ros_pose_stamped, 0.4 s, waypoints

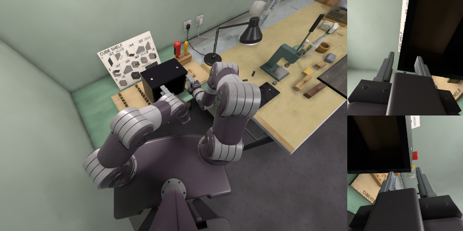R 544 -211 1014, 96 22 -15, 15 5 99, 48. L 485 -33 1018, 92 40 1, -1 5 -100, 48. Base. Camera 2 -13 1688, 41 -7 -91, -18 -98 0
right_pose: {position: {x: 0.5440, y: -0.2107, z: 1.0144}, orientation: {x: 0.468, y: 0.599, z: 0.506, w: 0.408}}
right_gripper: {position: 0.0482}
left_pose: {position: {x: 0.4849, y: -0.0329, z: 1.0184}, orientation: {x: -0.578, y: 0.401, z: -0.373, w: 0.605}}
left_gripper: {position: 0.0484}
base: {forward: 0.0000, left: 0.0000, turn_left: 0.000}

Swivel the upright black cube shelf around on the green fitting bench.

right_pose: {position: {x: 0.5490, y: -0.1823, z: 1.0125}, orientation: {x: 0.401, y: 0.582, z: 0.601, w: 0.373}}
left_pose: {position: {x: 0.4845, y: -0.0326, z: 1.0187}, orientation: {x: -0.578, y: 0.400, z: -0.373, w: 0.606}}
base: {forward: -0.0004, left: 0.0004, turn_left: -0.001}
